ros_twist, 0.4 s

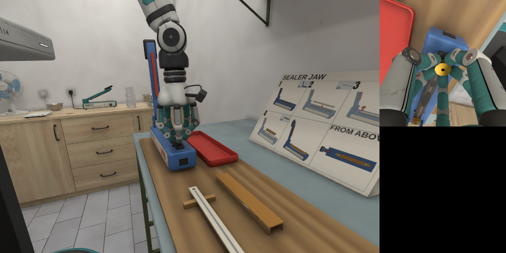R 556 -118 108, 0 0 -100, -89 45 0, 20, tips 0 -18 145, 18 -6 146, 11 15 146, -10 15 145, -17 -6 145. Camera 473 -615 266, 22 94 -25, 97 -24 -4

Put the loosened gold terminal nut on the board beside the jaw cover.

twist: {linear: {x: 0.038, y: -0.043, z: 0.048}, angular: {x: 0.00, y: 0.00, z: -0.48}}
gripper: {position: 0.005}
thumb: {thumb_x: 0.000, thumb_y: 0.000, thumb_z: 0.000}
index: {index_x: 0.000, index_y: 0.000, index_z: 0.000}
middle: {middle_x: 0.000, middle_y: 0.000, middle_z: 0.000}
ring: {ring_x: -0.002, ring_y: -0.003, ring_z: -0.002}
little: {little_x: 0.000, little_y: 0.000, little_z: 0.000}
